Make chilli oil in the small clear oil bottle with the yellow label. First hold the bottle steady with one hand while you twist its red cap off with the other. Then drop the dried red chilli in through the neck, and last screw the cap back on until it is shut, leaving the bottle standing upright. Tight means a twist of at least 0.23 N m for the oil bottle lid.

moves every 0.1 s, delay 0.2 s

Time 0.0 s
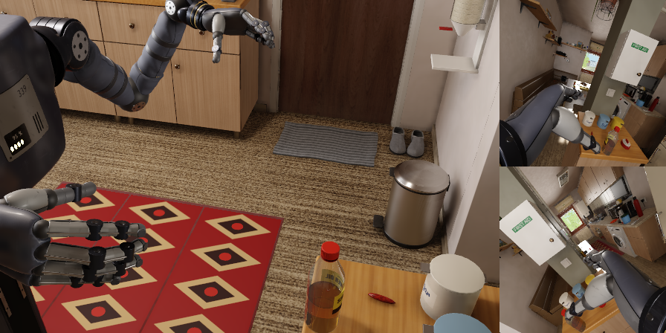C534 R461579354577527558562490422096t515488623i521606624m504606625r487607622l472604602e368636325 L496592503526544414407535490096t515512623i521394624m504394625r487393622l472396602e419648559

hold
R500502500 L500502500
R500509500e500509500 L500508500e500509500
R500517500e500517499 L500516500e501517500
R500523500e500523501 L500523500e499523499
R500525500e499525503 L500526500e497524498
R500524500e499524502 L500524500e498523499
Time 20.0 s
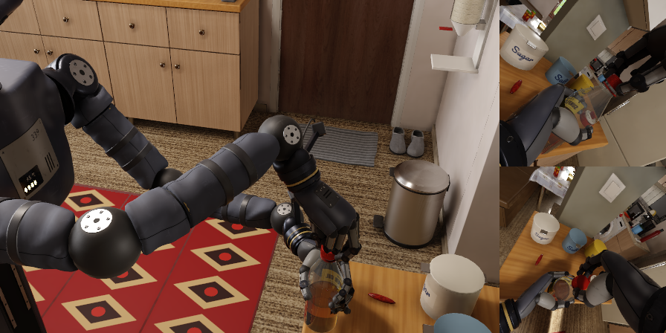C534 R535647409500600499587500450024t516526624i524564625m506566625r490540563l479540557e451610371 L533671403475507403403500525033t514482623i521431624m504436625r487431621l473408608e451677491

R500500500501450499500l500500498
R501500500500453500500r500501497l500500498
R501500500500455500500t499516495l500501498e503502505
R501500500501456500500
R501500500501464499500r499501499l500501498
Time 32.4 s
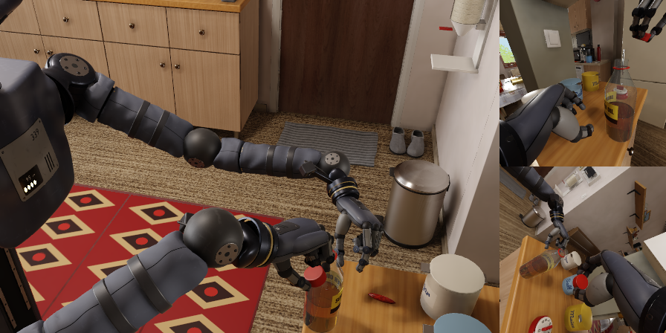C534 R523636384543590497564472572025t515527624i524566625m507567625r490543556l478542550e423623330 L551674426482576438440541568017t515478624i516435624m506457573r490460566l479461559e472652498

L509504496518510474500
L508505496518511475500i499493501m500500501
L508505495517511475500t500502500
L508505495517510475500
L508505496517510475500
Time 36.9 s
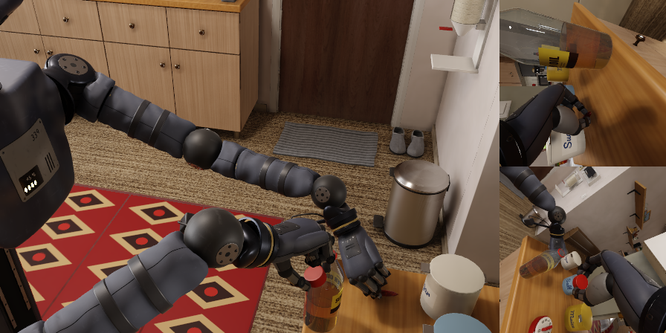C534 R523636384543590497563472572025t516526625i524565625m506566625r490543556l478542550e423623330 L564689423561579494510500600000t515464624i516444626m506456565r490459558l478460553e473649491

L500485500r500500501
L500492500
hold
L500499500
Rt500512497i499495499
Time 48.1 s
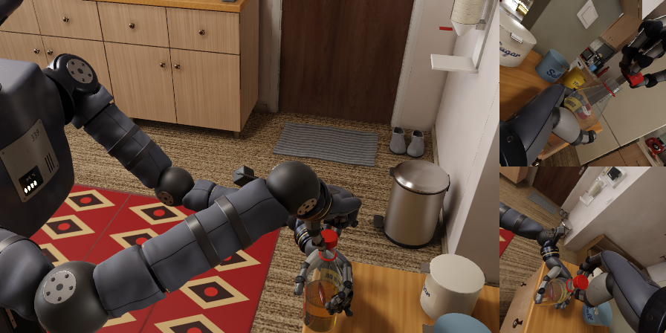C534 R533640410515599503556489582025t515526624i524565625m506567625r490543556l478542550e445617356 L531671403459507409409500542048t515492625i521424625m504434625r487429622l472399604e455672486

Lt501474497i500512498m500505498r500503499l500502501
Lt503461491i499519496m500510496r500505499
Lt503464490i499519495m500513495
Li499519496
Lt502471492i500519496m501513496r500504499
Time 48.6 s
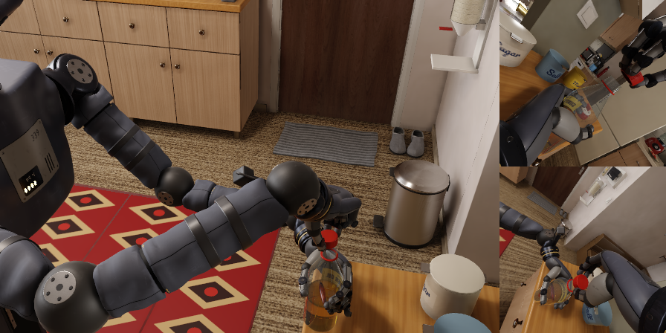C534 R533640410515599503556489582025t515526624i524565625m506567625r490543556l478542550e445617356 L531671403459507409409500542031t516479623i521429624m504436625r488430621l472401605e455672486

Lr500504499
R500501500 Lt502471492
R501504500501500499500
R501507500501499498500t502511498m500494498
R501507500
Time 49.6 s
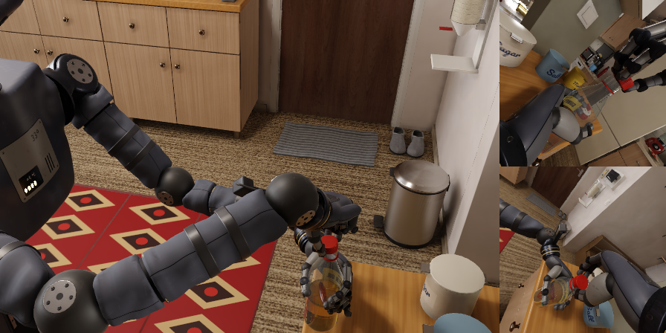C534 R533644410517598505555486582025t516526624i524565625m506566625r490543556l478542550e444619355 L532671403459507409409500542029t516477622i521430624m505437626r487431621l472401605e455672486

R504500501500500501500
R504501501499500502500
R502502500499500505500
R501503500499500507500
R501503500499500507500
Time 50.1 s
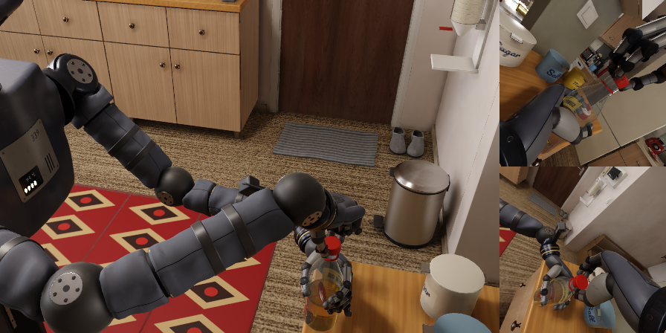C534 R535645410514599504556489582025t516526624i524565625m506566625r490543556l478542550e445619358 L532671403459507409409500542029t517477622i521430624m504437626r487431621l472401605e455672486

R500502500499500507500
hold
hold
hold
hold
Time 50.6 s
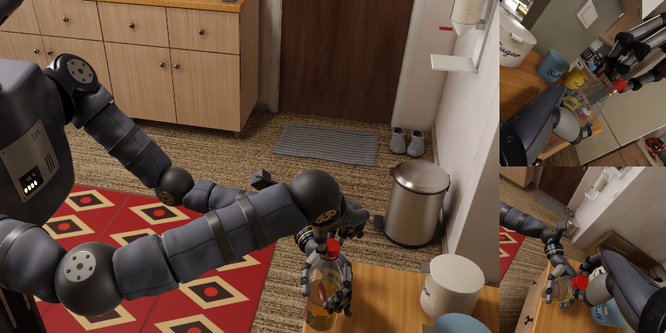C534 R534646410504600503556495582025t516526624i524565625m506566625r490543556l478542550e448616364 L532671404459507409409500542029t516477622i521430624m504437625r487431621l472401605e455672486

R500501500500504500500t500512497m500496498
R500501501500511500500
R500501501500524501500
R500501501500535501500
R500500501500541500500
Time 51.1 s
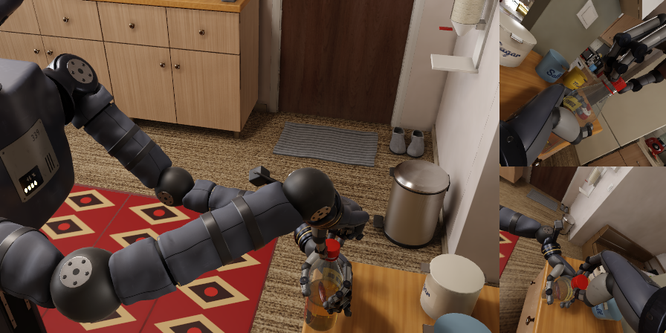C534 R534646410504600502566496575025t515526624i524565625m506567625r490543556l478542550e447617362 L532671404459507409409500541029t516477622i521430624m504437625r487431621l472401605e455672486

R500500502500543501500
R501500502500546501500t503513497m500493498
R502500502500549501500t503514497i498493498m500492498 L500500500
R502500502501552501500t503516496i498492498
R502500501501553501500
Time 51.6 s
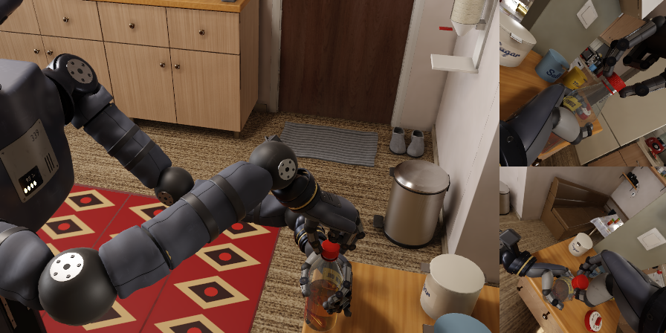C534 R535647410503600499600497505025t514527624i524565625m507567625r490543556l478542550e446613359 L531671403459507409409500542029t516477622i521430624m504437625r487431621l472401605e455672486

R502499501501549501500t503516496e513489546
R501500501500544501500i499493498
R500500501500533501500t502507499i500497499m500496499e506489541
R499499501500520501500t500499500i500501500m500501500
R499499500500509500500t500498500i500502500m500502500
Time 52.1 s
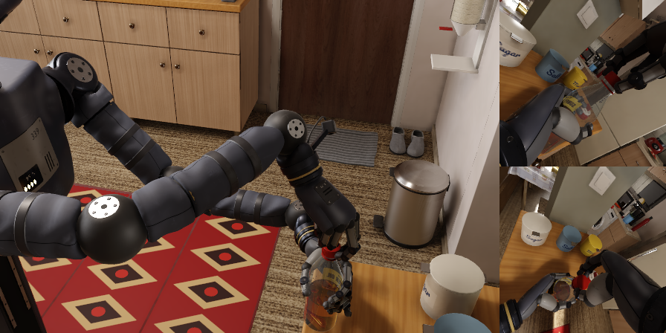C534 R536647411501600499568499427024t514527624i523565625m507567625r490543556l478542550e452608379 L532671404458507409409500542029t516477622i521430624m504437625r487431621l472401605e455671486

R500500500500503500500t500497500i500503500m500502500
Rt500496500i500503500m500503500
Rt501494500i500507500m500507500r500498502l500499502
Rr500499504l500499503
Ri500505500m500503500r500497504l501498506
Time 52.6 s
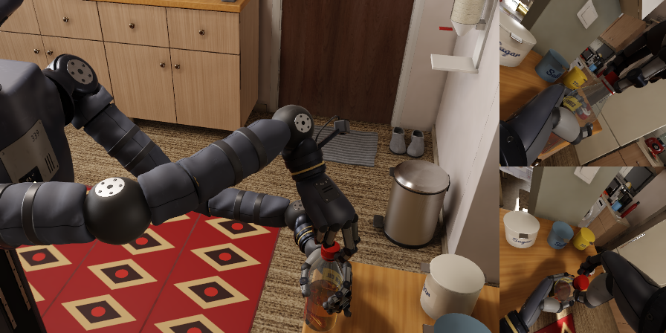C534 R535646411500600499558499419033t514522624i524569625m507571626r490543556l478542551e453606387 L531671403459507409409500542029t516477622i521430624m504437625r487431621l472401605e455672486

Rr500499505l501499503
Rr500500504l501498503
Rr500500504l501499503
R500500500500499500500r500500502
R500500499500497500500r500500502l500500502
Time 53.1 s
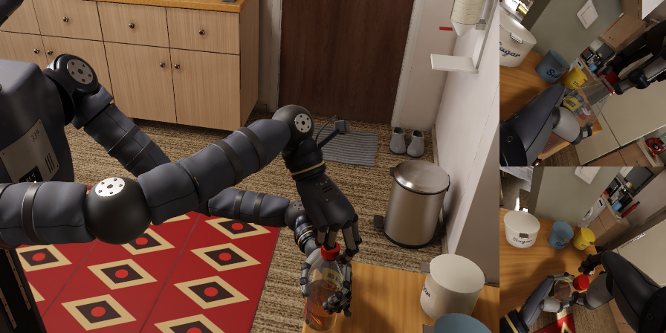C534 R535647411500600499558499419042t515519624i524575625m507576626r490541563l479539557e453606387 L531671403459507409409500542029t516477622i521430624m504437625r487431621l472401605e455672486

R500500499501488500500r500500502
R500499499501477500500l500500501
R499499498500465500500
R499500498500455500500
R498501498500449500500e488508456
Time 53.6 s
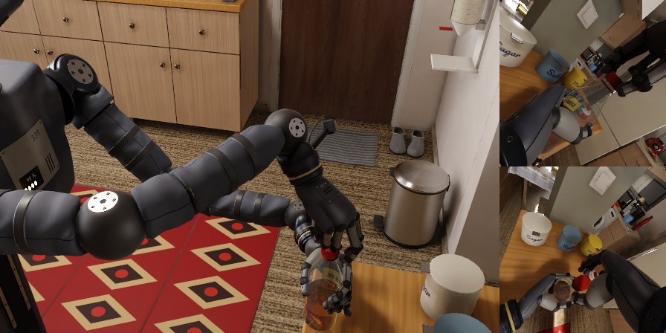C534 R536646411500600500577500436042t515518624i524575625m507576626r490540566l479539559e452607380 L531671404459507409409500542029t516477622i521430624m504437625r487431621l472401605e455672486

R499500499500448500500
R499499500501450500500
R500500500501453500500
R501500500501454500500
R501500500500455500500
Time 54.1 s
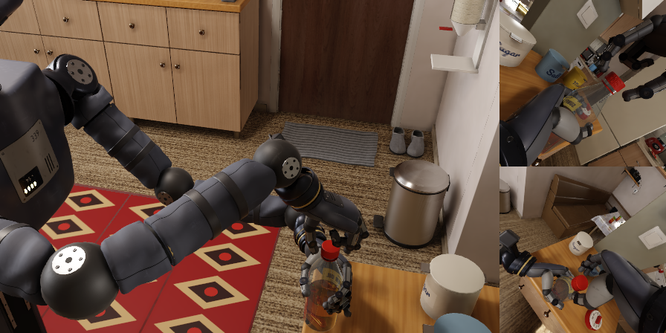C534 R535646410500600500597500522042t515518624i524575625m507576626r490540566l479539559e446612360 L531671403459507409409500542029t516477622i521430624m504437625r487431621l472401605e455672486

R500500500500459500500t500505500i500496500m500494500
R500501501500469500500
R500500500500481500500t500505500i500496500m500494500
R500499500500491499500t500504500i500496500m500494500
Rt500499500i500496500m500494500
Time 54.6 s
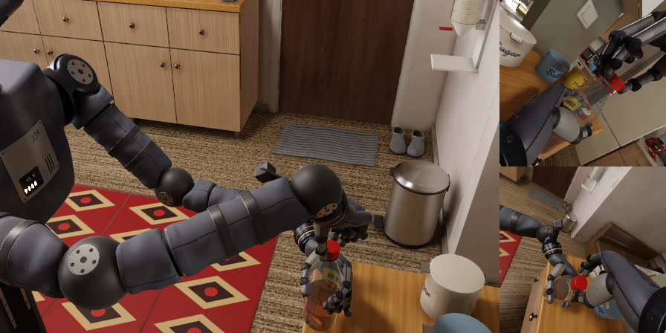C534 R535647410500600500560500580034t515522624i524572625m507571626r490540566l479539559e449615366 L531671403459507409409500541029t516477622i521430624m504437625r487431621l472401605e455672486

Ri500496500m500494500
Ri500496500m500499499
Ri500496500
R500500500500503500500i500496500
R500500499500510500500i500496500e496498488
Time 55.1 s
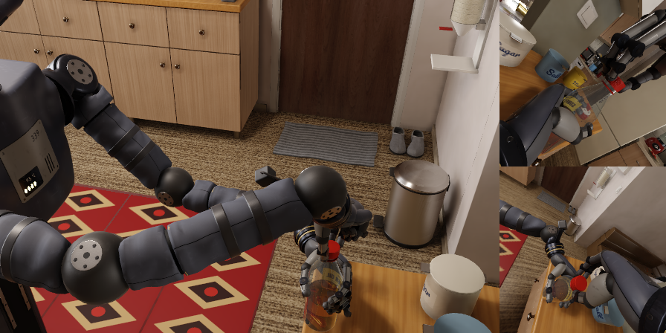C534 R535646410501600501556499583029t515521625i524565625m507565625r490540566l479539559e450615368 L531671403459507409409500542029t516477622i521430624m504437625r487431621l472401605e455672486

R500501499500520500500t500504500i500499500
R499500499500532500500t501510498i499498499m499497499r500500498l500500499
R499501500500541501500r500500497l501500497
R500500500500546500500i499496499m500496499r500500497e497496492
R500500501500548500500t502509498i499494498m500494498r500500497l501501497 Le500500503
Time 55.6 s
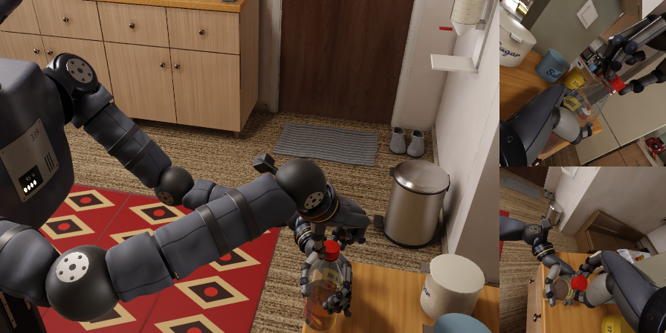C534 R535646410500600500583500556026t514524624i524564625m506565625r490541565l479539559e447614361 L531671403458507409409500542029t517477622i521430624m504438625r487431621l472401605e455672486

R500500501500550500500t502511498i499493498r500500497
R501500501500551500500t502513498i499492498m500493498r500500497l500500498
R500500501500552500500t502515497r500500497l500500498
R500500501500551500500t502515496i499492497m500492497l500500498
R500500501500544500500r500501497l500501498
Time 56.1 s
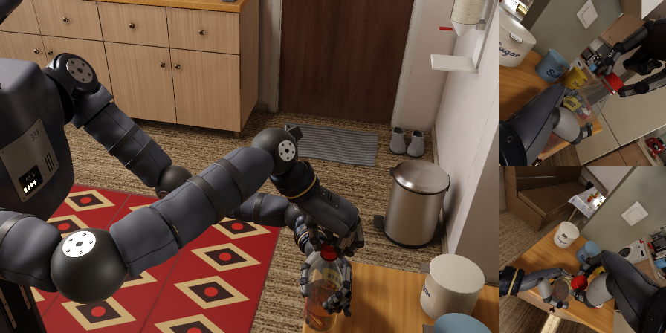C534 R535647410500600500595500469024t514525624i524563625m506565625r490540560l479539555e448610365 L531671403459507409409500542029t516477622i521430624m504437625r487431621l472401605e455672486

R499499501500534500500t502511497i499494498m499494497
R499499500500521500500t501504500i500498500m500498500r500500501l500500501
R499499500500510501500t500499500i500501500m500501500
Rt500498500i500502500m500502500
Rt501497500i499503500m500503500
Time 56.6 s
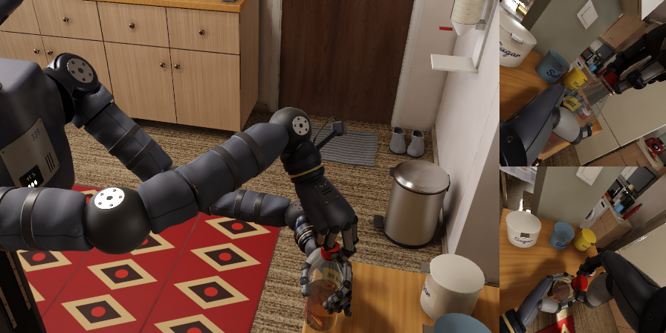C534 R535647410501600500560499420026t514524624i524564625m506566625r490541559l479540553e453608384 L532671404459507409409500542029t516477622i521430624m504438625r487431621l472401605e455672486

R500500501500500500500t501496500i500504500m500504500
Rt501495500i500509500m500508500r500500502l500500502
Rr500500504
Rm500504500
Rr499500503l500500502
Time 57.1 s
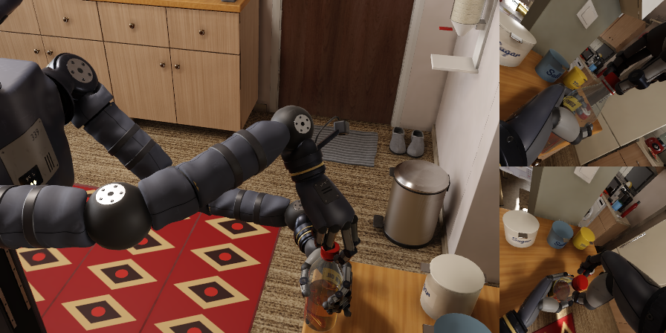C534 R535647410500600500558500419039t514519624i524572625m506573625r490541561l478540555e453608386 L531671403459507409409500542029t516477622i521430624m504438625r487431621l472401605e455672486

Rr500500502
Rr500500502l500500502
R500500500500499500500t500501500r500500502
R500500500500497500500l500500501e498496494
R499500499500489500500l501500501
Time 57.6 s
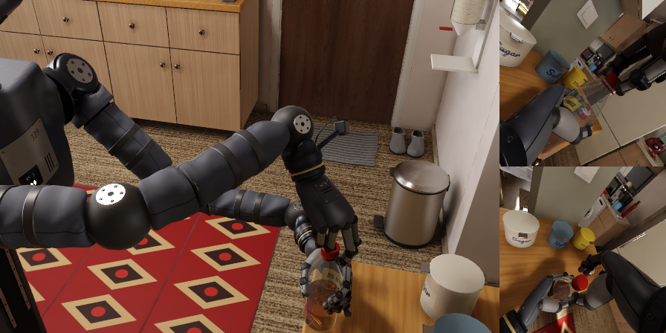C534 R535647410500600500558500419043t515518624i524575625m506575625r490540565l478540558e453608386 L531671403459507409409500542029t516477622i521430624m504438625r487431621l472401605e455672486

R499500499500478500500
R500501499500465500500
R500500499500455500500l500499501
R499499499501450501500
R499499500501448501500e488508465 Le500501500
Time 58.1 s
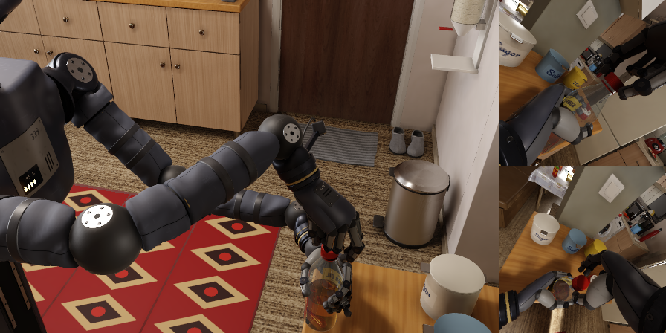C534 R535647410500600499586499449042t515519624i524575625m506575625r490540566l479540559e451608375 L531671403459507409409500542029t516477622i521430624m504438625r487431621l472401605e455671486

R500500500501450500500
R501500500501453499500e494506486 Le501500500
R501500500501455499500
R501499499500455500500e503504508
R500500500500459500500t500505500i500495500m500495500
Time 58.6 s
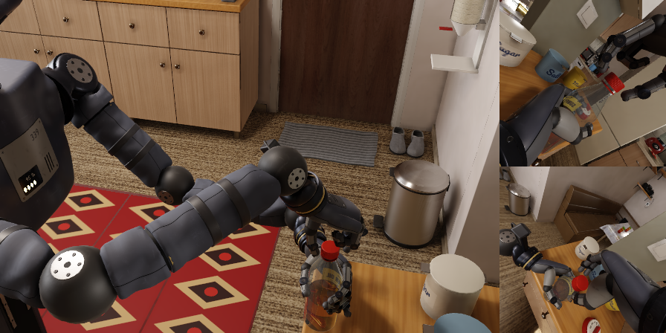C534 R535647410500600500593500537042t515519624i524575625m506575625r490540566l479539560e446613359 L531671403459507409409500542029t516477622i521430624m504438625r487431621l472401605e455671486

R500499501501468500500
R500501501500479500500i500495500m500495500
R500500500500490499500t500504500i500495500m500495500
Rt500499500i500495500m500495500
Ri500495500m500495500
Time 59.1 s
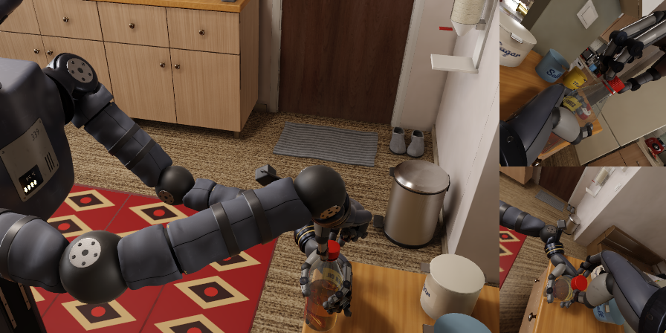C534 R535647410500600500557500582032t515523624i524570625m506570625r490540566l479539560e449614367 L531671404459507409409500541029t516477622i521430624m504438625r487431621l472401605e455671487

Ri500495500m500495500
Ri500495500m500494500
R500501500499503500500i500495500m500500499
R500501499500508500500t500505500i500499500m500498499
R500501498500518501500t501512498i499497499m500496498r500500498l500501498
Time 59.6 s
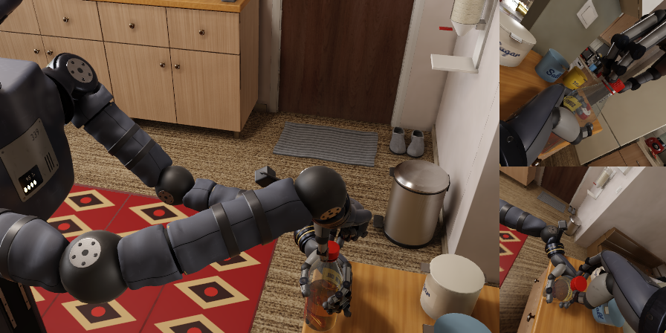C534 R535646410501600501557499582027t515521624i524562626m506563626r490540566l479539560e449614367 L531671403459507409409500542029t516477622i521430624m504438625r487431621l472401605e455671486

R500501498500530501500t502514497i499496498m500494498r500500497l501500497e493496479
R500500500500535500500t502514497i498493497m499492497r500500497l501501497
R500500500500530499500t502511498i499494498m499493498r500500497l501501497
R500500501500521500500r500500497
R500500501500510500500r500500497l500500498
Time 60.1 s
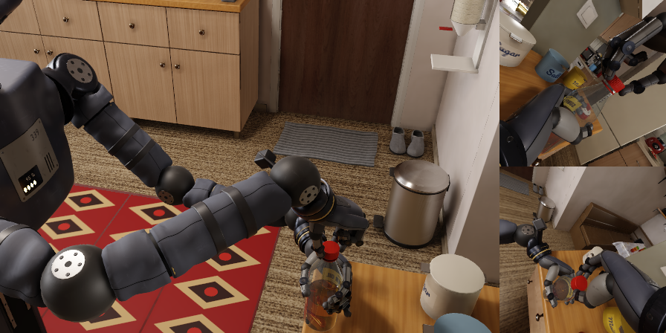C534 R535647410500600500587500550024t514524624i524562625m506564625r490540563l479540556e446612360 L531671403458508409409500542029t516477622i521430624m504438625r487431621l472401605e455671487

hold
Rr500500497l500500498
hold
R500500500500501500500t502517496i498491497m500491496r500501498l500501498
R500500500500503500500t503524493i498488496m500487495
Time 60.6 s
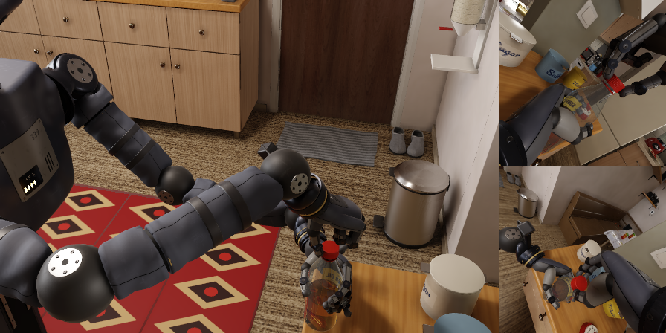C534 R535647410501600500593499537024t515524624i524562625m506563626r490540559l479540553e446611358 L531671403459507409409500542029t516477622i521430624m504438625r487431621l472401605e455672487

R499500501500508500500t503525493r500501499l500501499
R499500501500517500500t504526492i498486495m499486494r500501499l500501499
R500500502500524500500t504528491m499485493e502491506
R500500503500527500500t505531489i497484494m499483492r499501499
R500499503500528500500t505534487i496483494m499482492r499501499
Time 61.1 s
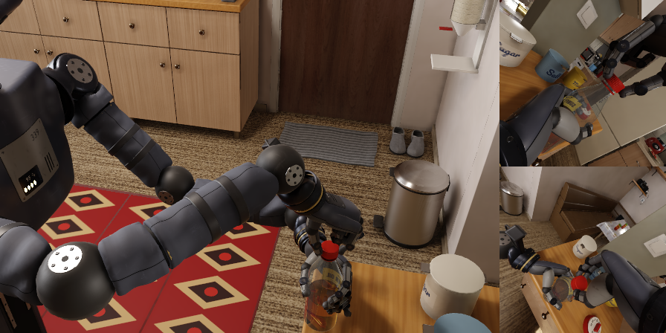C534 R535647410501600500598499520023t514524624i525561625m506563625r490542557l478542551e446610359 L531671403459507409409500542029t516477622i521430624m504438625r487431621l472401605e455672487

R501499502500528500500t506536486i496482493m499481491
R501499502500527500500r500501499e507490520
R500499501500525500500
R500500501500519500500
R500499501500510500500t511536486
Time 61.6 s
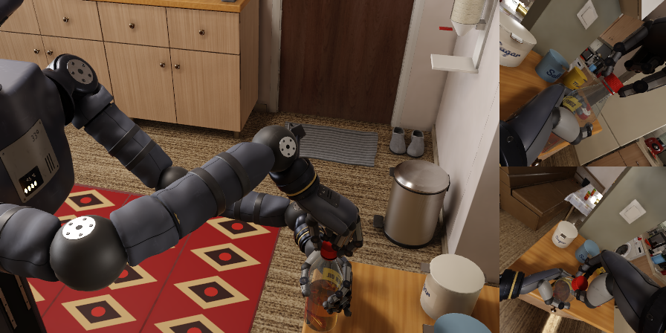C534 R535647411501600500595499470022t511525624i524560625m505563626r490543556l478542551e449606366 L531671404459507409409500542028t516477622i521430624m504438625r487431621l472401605e455672487

hold
Rt514536485m500479490 Lt504470491
hold
hold
R500500501500504500500
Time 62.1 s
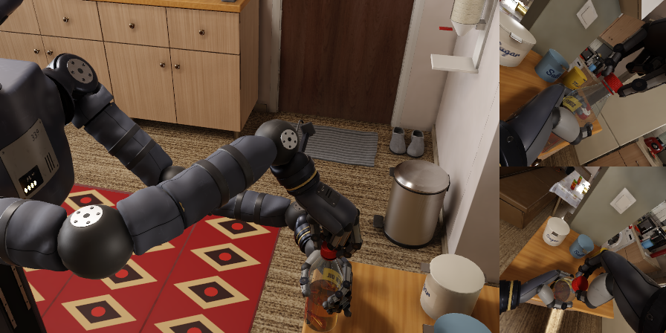C534 R536647411501600499591499458022t510525624i525560625m507564626r490543556l478542551e450605370 L531671403458507409409500542028t516477622i521430624m504438625r487431621l472401605e456672486

R500499501500509500500t514536485i496483493
R500499501501514500500
R500499501501517500500
R500499500500518500500t515537485
R500499500500517500500
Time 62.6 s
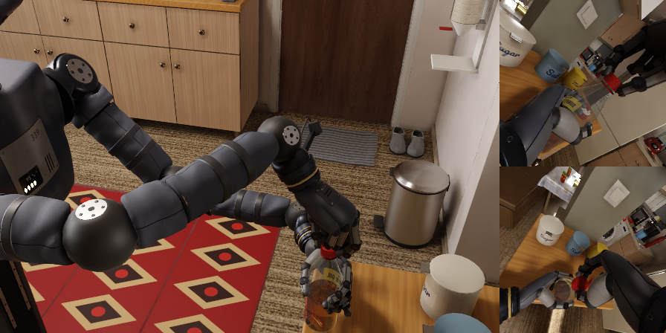C534 R536647411501600500584499445022t510525624i525560625m508564626r490543556l478542551e451605373 L531671404458507409409500542027t516477622i521430624m504438625r487431621l472401605e456672486

R500499501500512500500
R500499500500506500500t515536485m497478489 L500500500500499500500
hold
hold
hold
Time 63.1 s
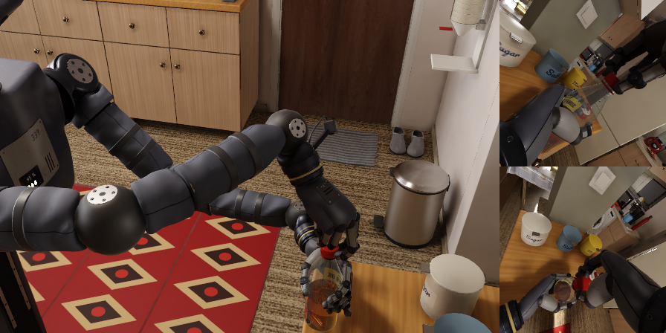C534 R536647411501600500572499430021t512525624i524558625m506564626r490543556l478542551e452605380 L531671404458507410409501542027t516477622i521431624m504439625r487432621l472401605e456671486

hold
hold
Rt504533486i497486494m501476488
R498499502t497501500i499497499m501493497 Lt507470492m500511496
R498497503t495484506i501502501m499508503
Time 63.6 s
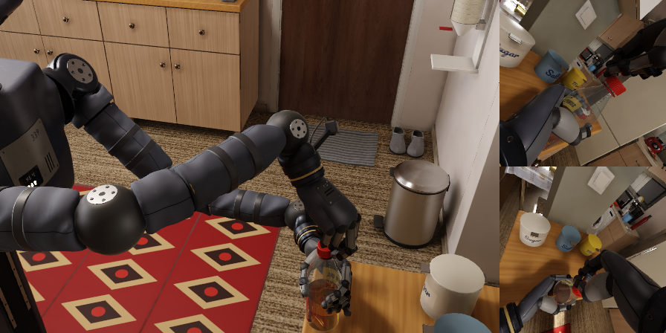C534 R536647410501600500571499430000t527547617i522552622m504556623r490543556l478542551e452605380 L531671403458507409409502542027t514478621i521432624m504439625r487431621l472401605e455672486

R498493503500500501500t495482506i501503501m498510503
R499490502t495483505i501504500m498508501
R499488501t496488502i500505500m499505499
R499488501t496488501i501512501m500508499r500499502l500499501
R499491500t495486501i501519501m501512500r500497503l500500503
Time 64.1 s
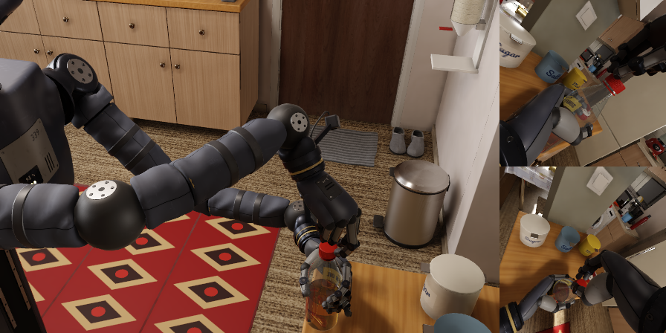C534 R536644411500600500571500429015t524531623i523557624m504565626r490543556l478542551e452603381 L532671403459507409409501541027t517478622i521432624m504439625r487432621l472401605e455672486

R500495500t494489501i500516501m502510500r500499505l500499503
Ri500510501r500499503l501498506
R500499500t497498501m502502500r500500502
Rr500500502l500500503
Rr500500502l500500502
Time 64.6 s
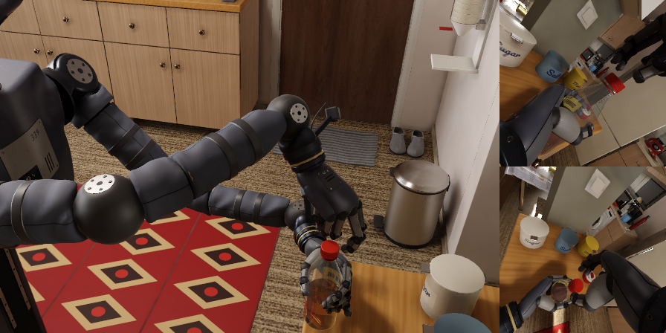C534 R536640411500600500571500429047t517516624i524577625m505578625r490541561l478540556e452601382 L531671404459507409409500541027t518478622i521432624m504440625r487433621l472401605e455672487

Rt499500500r500500502
Rr500500502
Rr500500502
Rr500500502
hold
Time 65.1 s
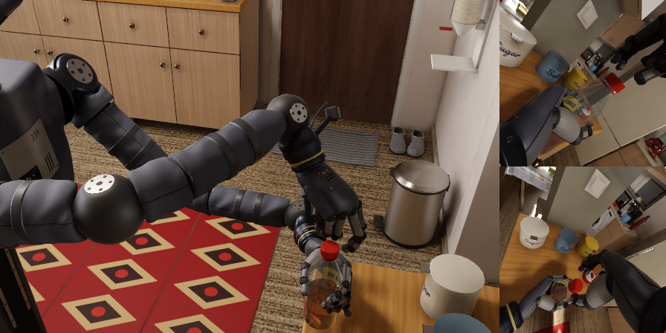C534 R536640411500600500571500429048t515515625i524578626m506578625r490541564l478539559e452601382 L531671404459507409409500541027t518478622i521432624m504440625r487433621l472401605e455672487

R499498500500500499500t500492500i500508500m500508500
R497495499500499498500 Lt502470492r500502500
R492490499500497496500e496491483 Lt501485497i500509498m500505498r500501500
R485485498500495491500 Lt501500500i500501500m500501500r500500499
R477481497500492487500 Lt500501500i500499500m500499500r500498500l500499499
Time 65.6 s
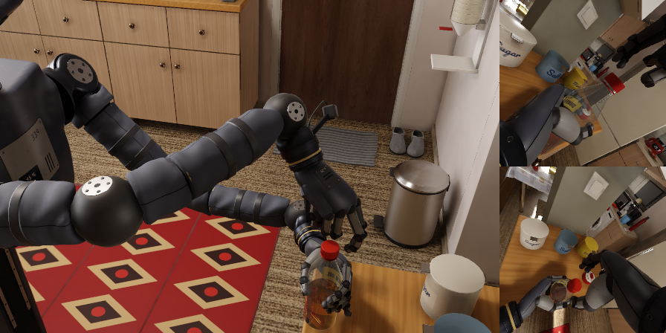C534 R535639411502600500572498430062t515509625i524585626m506585625r490541565l478539559e452601380 L532671404459507409409500541027t518478622i521432624m504440625r487433621l472401605e455672487

R469479495500490483500 Lt500501500i500498500m500498500r500497500l500498499
R466479495500489481500 Lt500501500i500497500m500497499r500496500l500497498
R468483497500489483500 Lt499506501i500493501m500488500r500490500l500497499
R474487499500491486500 Lt498517502i500481501m500477500r500482501l500497499
R483491500500494491500 Lt498526502i500471500m500474501r500479501
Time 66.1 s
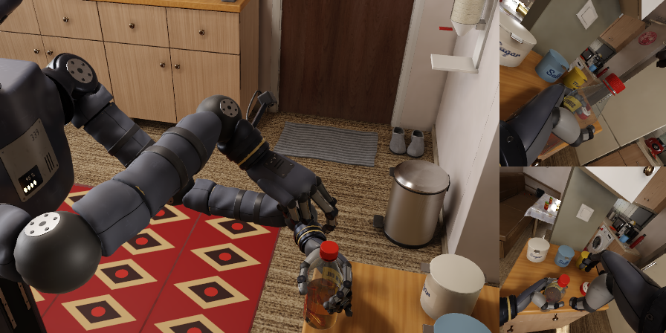C534 R522628409531595502578475443064t515508625i524586626m506586625r490541565l478539559e444597357 L531671403459507409409500541038t518484622i521427624m504435625r487429621l472399604e455672487

R491495500500496495500 Lt499522500i500473498m500474501r500475500
Lt499514498i500488498m500481499l500499499
Lt499507498i500499500l500498499
Ll500497498
hold
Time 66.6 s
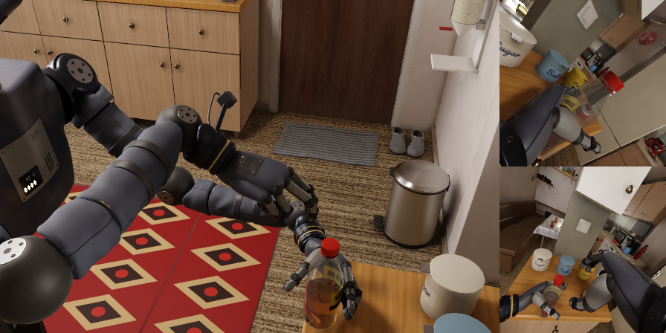C534 R516624409543590505579465450064t515507625i524586626m506586625r490541565l478539559e438597347 L531671403459507409409500541096t515513623i521395624m504398626r487396622l472398604e455672486

Ll500498499
Lt500499500
Lt500498500
hold
Lt502497501
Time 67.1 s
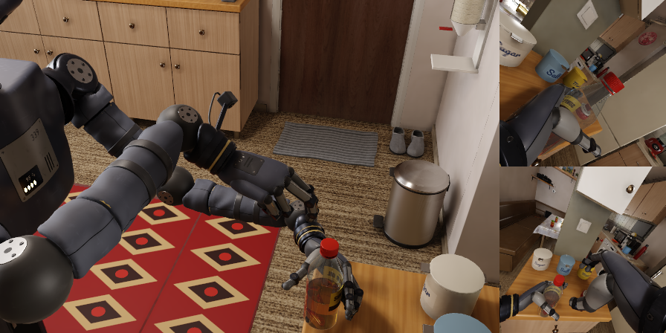C534 R516625409542590505579466450064t515507625i524586626m506586625r490541565l478539559e438597348 L531671403459507409409500541096t515516621i521396625m504396625r487396621l472396602e455672487

L501500501t502496502
L502499504t502495502l500501500
L504499509t500495502
L506498515t499495502i500502501
L509497522l500501501
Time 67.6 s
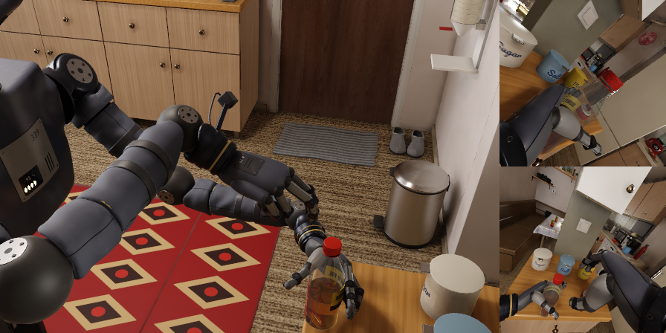C534 R516625409542591505579466449064t515507625i524586626m506586625r490541565l478539559e438597348 L532671405459507409409500541096t517514622i521395624m504396625r487396621l472396602e455672487

L513496529
L515495533t499500499
L516492535t500502499l500499499
L515490534t500501499i500498499
L514488531t500501500
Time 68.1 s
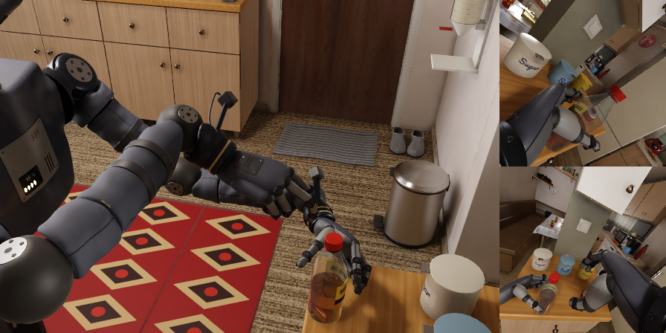C534 R516625409542591505579466450064t515507625i524586626m506586625r490541565l478539559e438597348 L539669419459507409409500541096t515509624i521398625m504396625r487396621l472397603e459669493

L511489526l500501501
L507492518l500502502
L505495510l500502501
L502498504l500501500
L500499501l500499500
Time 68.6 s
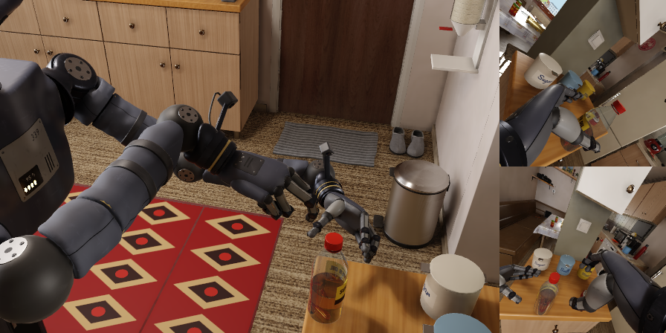C534 R516625409542591505579466450064t515507625i524586626m506586625r490541565l478539559e438597348 L545664433459507409409500541096t515511623i521400626m504396625r487396621l472397603e464664500

Ll500501501
Ll500501501
Ll500499500
hold
hold
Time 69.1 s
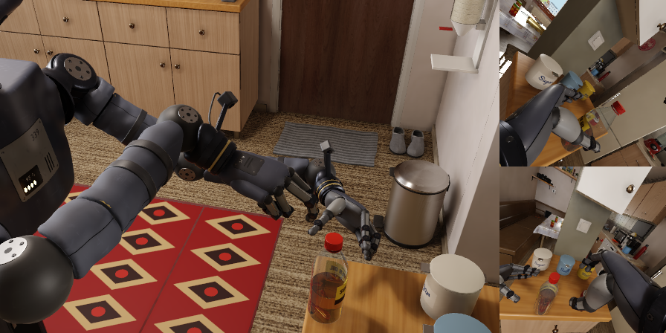C534 R516625409542591505579466450064t515507625i524586626m506586625r490541565l478539559e438597348 L545664433459507409409500541096t515511623i521400626m504396625r487396621l472398604e464664500

hold
hold
hold
hold
hold
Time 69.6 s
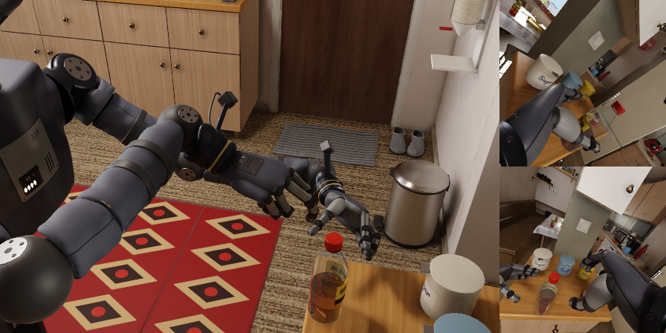C534 R516625409542591505579466450064t515507625i524586626m506586625r490541565l478539559e438597348 L545664433459507409409500541096t515511623i521400626m504396625r487396621l472398604e464664500

hold
hold
hold
hold
hold
